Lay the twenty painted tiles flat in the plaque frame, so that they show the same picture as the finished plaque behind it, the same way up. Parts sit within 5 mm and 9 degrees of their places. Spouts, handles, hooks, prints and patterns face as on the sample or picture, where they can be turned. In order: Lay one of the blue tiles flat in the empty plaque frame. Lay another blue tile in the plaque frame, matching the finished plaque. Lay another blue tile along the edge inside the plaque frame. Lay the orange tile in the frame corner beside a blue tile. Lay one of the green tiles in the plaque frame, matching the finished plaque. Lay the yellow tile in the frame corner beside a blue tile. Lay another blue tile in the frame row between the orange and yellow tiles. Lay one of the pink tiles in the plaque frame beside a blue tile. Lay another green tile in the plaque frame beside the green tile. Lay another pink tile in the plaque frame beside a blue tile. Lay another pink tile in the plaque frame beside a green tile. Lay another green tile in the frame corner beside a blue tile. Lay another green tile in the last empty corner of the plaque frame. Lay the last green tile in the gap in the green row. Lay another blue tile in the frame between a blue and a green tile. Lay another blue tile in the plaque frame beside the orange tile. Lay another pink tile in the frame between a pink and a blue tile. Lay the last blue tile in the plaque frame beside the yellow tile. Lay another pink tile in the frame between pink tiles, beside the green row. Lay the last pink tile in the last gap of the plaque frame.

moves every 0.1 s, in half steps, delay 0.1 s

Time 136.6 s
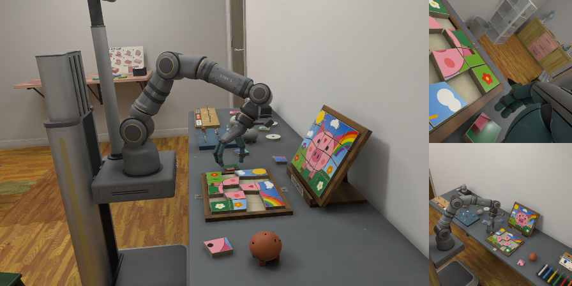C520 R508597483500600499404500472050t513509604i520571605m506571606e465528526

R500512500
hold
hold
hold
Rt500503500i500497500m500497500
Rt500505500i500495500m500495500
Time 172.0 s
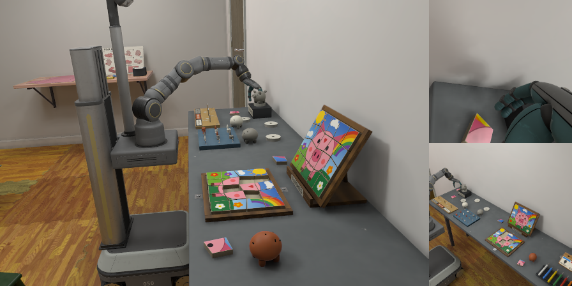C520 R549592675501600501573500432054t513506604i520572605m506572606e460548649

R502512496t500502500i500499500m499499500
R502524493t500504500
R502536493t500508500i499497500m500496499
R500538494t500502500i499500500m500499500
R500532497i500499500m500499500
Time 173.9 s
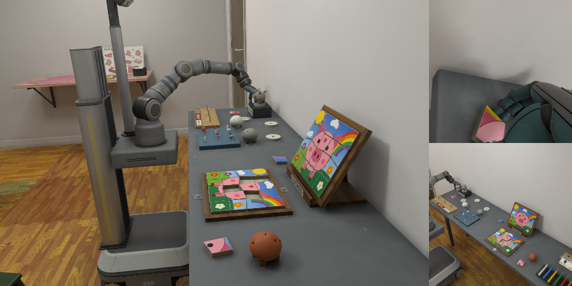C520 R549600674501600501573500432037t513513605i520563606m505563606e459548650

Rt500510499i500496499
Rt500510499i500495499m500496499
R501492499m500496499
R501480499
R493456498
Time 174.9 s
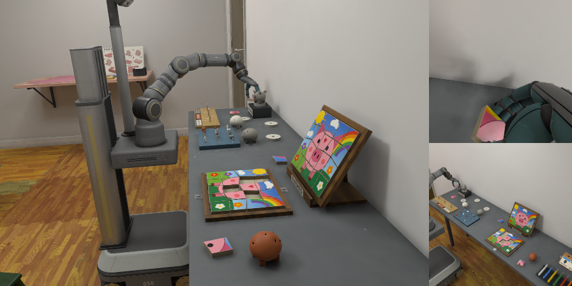C520 R543587673501600501573500432035t513514605i520563605m505563605e454541648

R368484486
R369498488
R386500488t502509499
R413500491
R447500492
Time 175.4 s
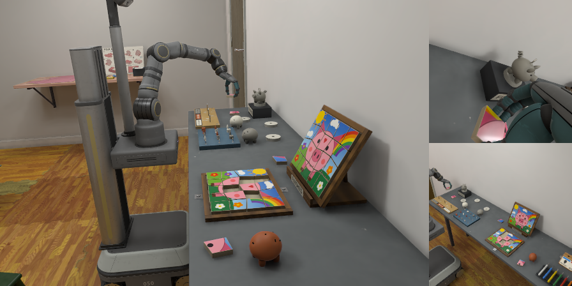C520 R516582671501600502574500432035t513514605i520563605m505563605e434524638

R475500496
hold
hold
hold
hold
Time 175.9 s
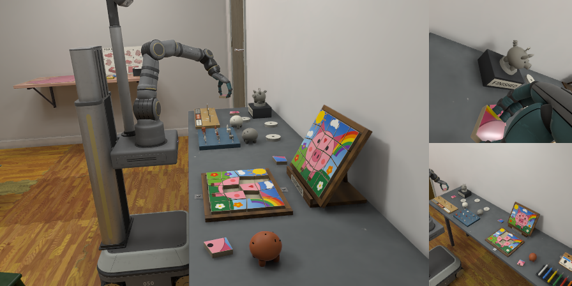C520 R509582671501600501573500432035t514514605i520563605m505563605e430522634

hold
B500499500
B500493500
B500482500
B500467500
B500454500
B500444500
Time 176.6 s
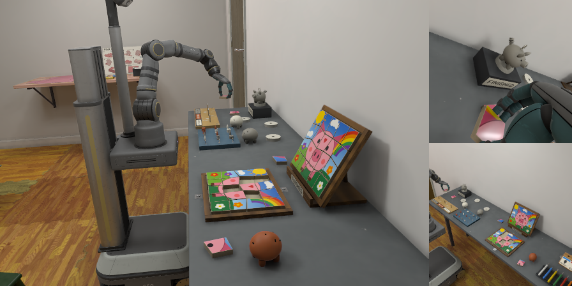C520 R510582665501600501573500432035t514514605i520563605m505563605e431522627

B499437499
B499432499
B499430500
B500433500
B500439500
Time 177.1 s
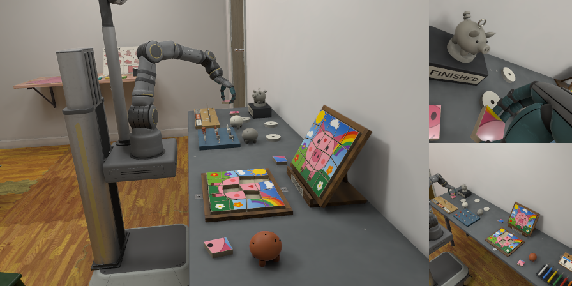C520 R512582633501600501573500432035t514514605i520563605m505563605e433522596

B500447500
B500457500
Rt500509499 B500470500
B500485500
hold
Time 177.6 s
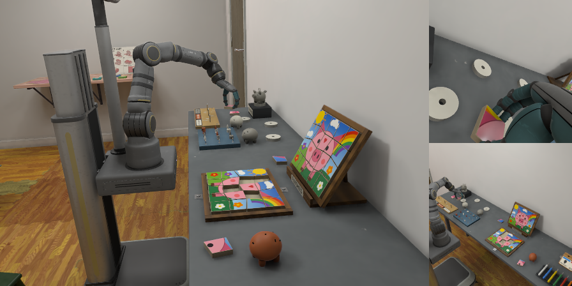C520 R514582608501600502573500432035t514514605i520563605m505563605e435522572

hold
hold
hold
R504496483500502500500
R506492465500506500500
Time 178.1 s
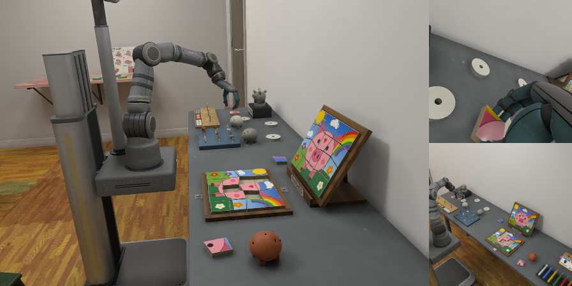C520 R514582608501600501573500432035t513514605i520563605m505563605e435522571

R511492430500510500500
R514494400500516500500
R516498376500518500500
R518500366500520500500
R517500362500522500500
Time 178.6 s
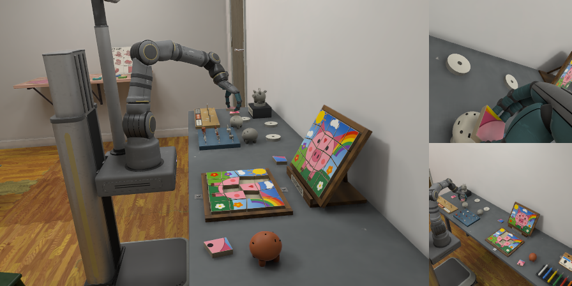C520 R516581593501600501568500426035t513514605i520563605m505563605e435519563

R516500361500522500500
R514498362500522500500
R514500362499522501500
R514500362499522501500
R513500360499522501500
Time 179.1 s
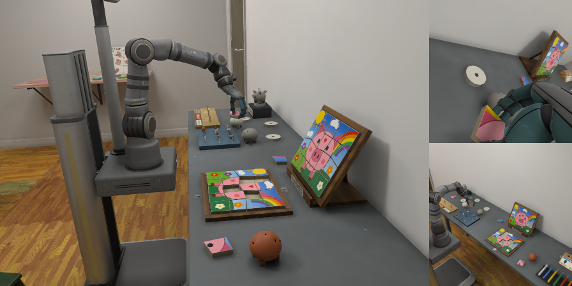C520 R519581564501600502555500417035t513514605i520563605m505563605e433516549

R510498360500522500500
R509498362500522500500
R509500362500522500500
R509500362499522499500
R506500362499522499500
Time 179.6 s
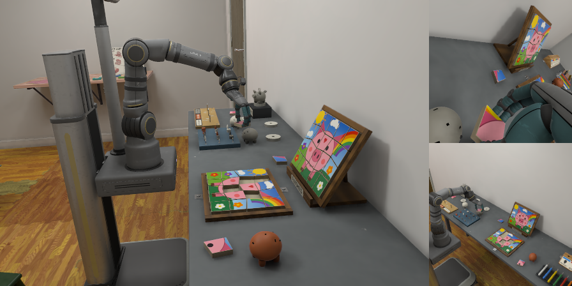C520 R521581534501600502541501409035t513514605i520563605m505563605e432516543

R506500362499520499500
R504500363499520501500e536506543
R504498363499522501500
R503496361499522499500
R502496360499522499500
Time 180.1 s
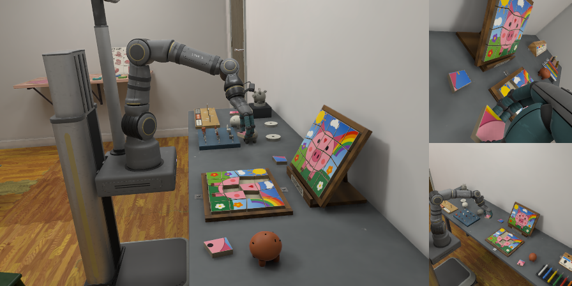C520 R522582505501600501526501404035t513514605i520563605m505563605e438517548

R502500360499522499500
R500500361500522500500
R500502361500522500500
R496500360499520499500
R496500360499520499500
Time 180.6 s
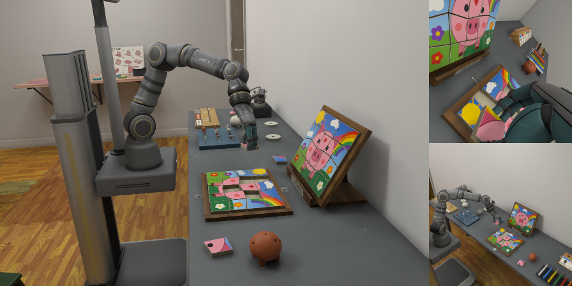C520 R521581475501600501510501401035t513514605i520563605m505563605e455523550

R493500360499522499500
R493508362500522500500
R493520365499522499500
R492546385499518499500
R494566408499514499500
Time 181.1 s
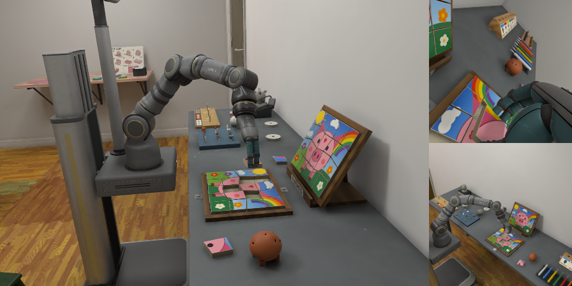C520 R520582446501600501494501400035t513514605i520563605m505563605e470534534

R495566445
R497550470497504500500
R500528492
hold
R500502500
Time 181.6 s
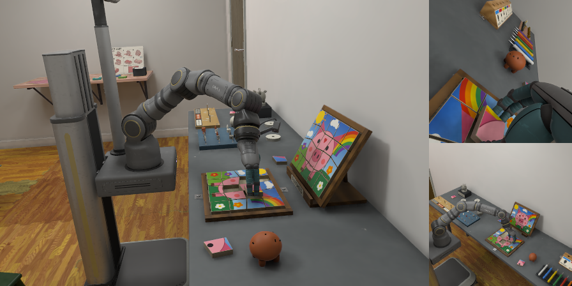C520 R519594433501600500488500401035t513514605i520563605m505563605e475543524

hold
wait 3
R500500503
R501500504
hold
hold
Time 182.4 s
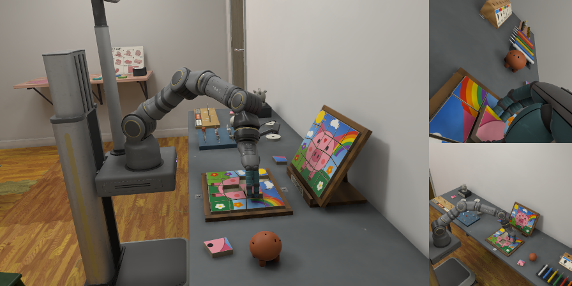C520 R519595433502600500488500401035t513514605i520563605m505563605e475543525

hold
R498500504
R498500510
R498502510
hold
R499508501
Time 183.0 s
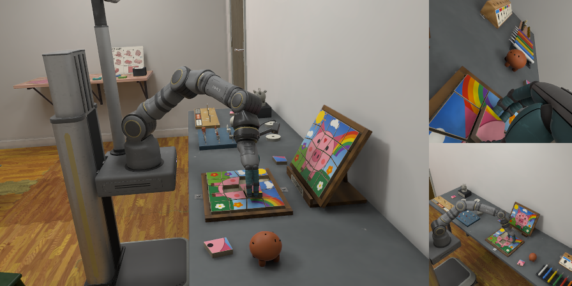C520 R519595435502600500488500401035t513514605i520563605m505563605e474542526

R500510500
R500510500
R500508500
hold
hold
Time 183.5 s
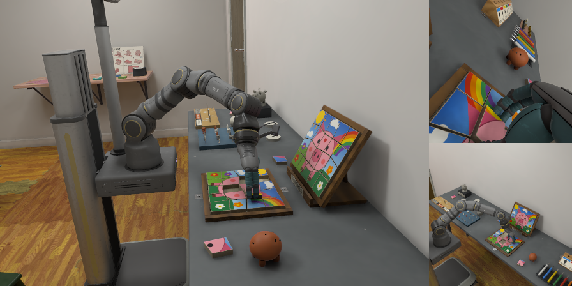C520 R519597435502600500488500401035t513514605i520563605m505563605e475542526

hold
Rt500505500i499498500m500498500
R500502500t501500500i500499500m500499500
Rt500499500i500501500m500501500
R500500500t500498500i500502500m500502500
R500496500t500498500i500503500m500503500
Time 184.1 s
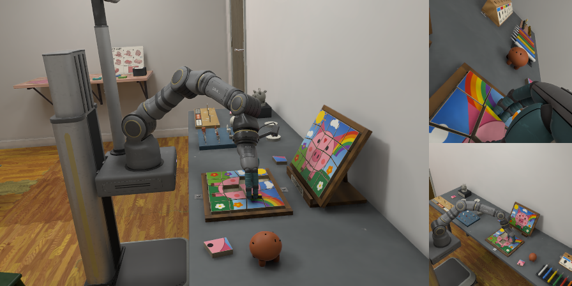C520 R519597435502600499488500401037t514513605i520563605m505563605e475542526

R501492499t500497500i500503500m500504500
R501480499t500492500i500508500m500510500
R503470503t499492500i500509500m500510500
R509452519
R517444539i500504500
